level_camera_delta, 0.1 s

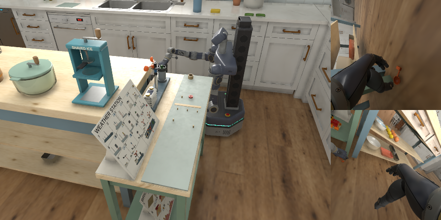R -55 1202 2203, -12 98 -12, -68 -17 -71, 96, tips 15 -12 123, 21 106 124, 4 106 125, -13 107 122, -28 104 102. L -11 1617 1750, -13 85 -52, 92 -10 -38, 47, tips 15 -16 124, 24 -78 126, 6 -78 125, -10 -40 66, -21 -39 59. Base. Camera 1705, -1 61 80, 100 2 0

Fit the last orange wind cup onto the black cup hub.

R500500500 L496523476503499499501t500500500i500500500m500500501r500500499l501500500
